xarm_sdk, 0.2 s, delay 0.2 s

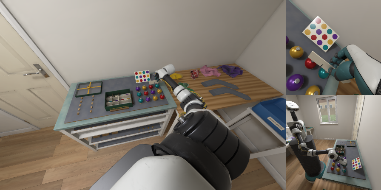R 483 -627 122, 8 -4 -100, 92 -38 8, 0, tips 15 39 124, 23 53 125, 6 51 125, -10 43 56, -22 42 51. Base. Head -42 49. Camera 49 -59 717, 49 -44 -75, -67 -74 0
arm.set_servo_cartesian([483.1, -626.8, 121.8, 175.2, 0.3, 67.4])
arm.set_gripper_position(0)
arm.move_thumb(15.5, 39.2, 123.6)
arm.move_index(23.0, 52.8, 125.0)
arm.move_middle(6.4, 51.0, 124.7)
arm.move_ring(-9.9, 42.8, 56.1)
arm.move_little(-22.1, 42.1, 50.7)
base.move(0.0, 0.0, 0.0)
head.move(-41.9, 48.8)

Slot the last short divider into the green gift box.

arm.set_servo_cartesian([501.0, -555.0, 124.1, 174.9, 0.0, 85.8])
arm.move_thumb(16.3, 51.4, 118.6)
arm.move_index(22.5, 47.0, 122.9)
arm.move_middle(5.6, 44.3, 121.0)
arm.move_ring(-10.1, 42.2, 55.7)
arm.move_little(-21.8, 42.2, 50.5)
base.move(0.1, 0.0, 0.0)
